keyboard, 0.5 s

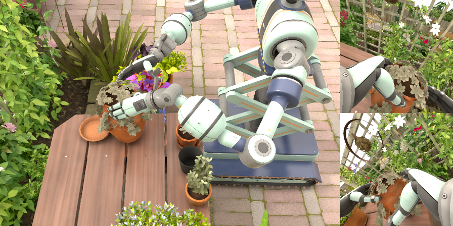R -116 954 875, 0 21 -98, -99 12 3, 96, tips 15 -36 107, 22 130 107, 3 130 108, -13 131 105. L -156 938 777, -35 68 64, 85 -6 53, 96, tips 12 3 124, 18 -114 119, 1 -112 123, -13 -111 119. Camera 1738, 0 79 61, 100 0 0

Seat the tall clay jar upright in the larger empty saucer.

R> r2 w1 l1 L> r3 w1 x10 middle 0 1 0
